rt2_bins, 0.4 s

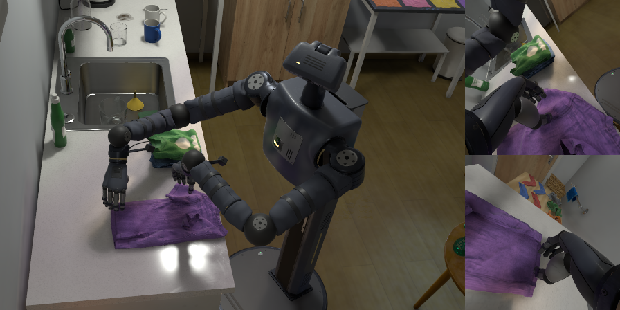R 629 -182 76, 4 6 -100, 51 86 7, 31, tips 15 24 124, 21 70 125, 4 70 125, -12 70 121, -28 72 109. L 390 -149 78, 2 6 -100, 31 95 7, 35, tips 15 -22 124, 21 -72 125, 4 -72 125, -13 -72 122, -28 -74 110. Base. Camera 1119 978 1434, -47 -58 -66, -83 54 11

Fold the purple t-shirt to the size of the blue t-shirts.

0 123 107 118 120 134 128 173 128 128 128 128 128 128 128 128 128 128 128 128 128 128 128 126 102 122 118 132 128 163 128 128 128 128 128 128 128 128 128 128 128 128 128 128 128 128 128 128
